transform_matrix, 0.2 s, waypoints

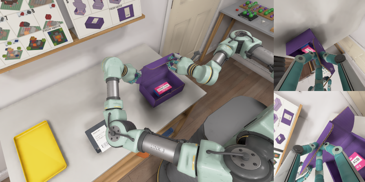R 563 -42 1041, 93 -1 -36, -36 0 -93, 0, tips 0 -11 146, 5 3 146, -6 3 146. L 615 143 974, 12 -63 -77, 99 7 11, 0, tips 0 9 146, 6 -5 145, -5 -4 146. Base. Camera 139 476 1624, 48 -35 -80, -56 -83 2
right matrix: -0.009 -0.362 0.932 0.563 -1.000 0.001 -0.009 -0.042 0.002 -0.932 -0.362 1.041; gripper: 0.000; thumb: 0.000 -0.011 0.146; index: 0.005 0.003 0.146; middle: -0.006 0.003 0.146
left matrix: 0.015 0.992 0.124 0.615 0.776 0.067 -0.627 0.143 -0.630 0.106 -0.769 0.974; gripper: 0.000; thumb: 0.000 0.009 0.146; index: 0.006 -0.005 0.145; middle: -0.005 -0.004 0.146
base: 0.000 0.000 0.000

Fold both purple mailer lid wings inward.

right matrix: -0.009 -0.384 0.923 0.563 -1.000 0.001 -0.009 -0.042 0.003 -0.923 -0.384 1.045; gripper: 0.007; thumb: 0.000 0.005 0.138; index: -0.012 -0.007 0.133; middle: 0.012 -0.007 0.133
left matrix: 0.016 0.992 0.128 0.615 0.777 0.068 -0.626 0.143 -0.630 0.109 -0.769 0.973; gripper: 0.009; thumb: 0.000 -0.008 0.136; index: -0.013 0.008 0.131; middle: 0.014 0.008 0.130
base: 0.000 -0.001 0.001
